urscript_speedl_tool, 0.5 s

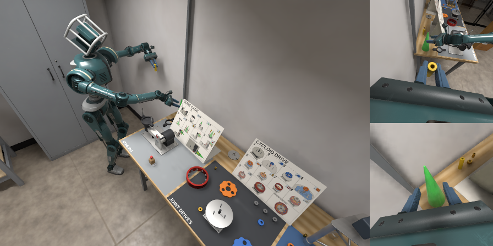R -11 953 1287, 83 54 16, 19 0 -98, 56. L -227 737 1550, 49 58 -65, -80 1 -60, 19. Base. Camera 1088, 3 67 74, 100 -5 0

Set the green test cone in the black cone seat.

speedl(in_tool([-0.013, -0.001, 0.086, 0.00, 0.00, 0.00]), a=5) # right
rq_move(138) # right
speedl(in_tool([0.000, 0.000, 0.000, 0.00, 0.00, 0.00]), a=5) # left
rq_move(234) # left
set_base([0.000, 0.000, 0.000])
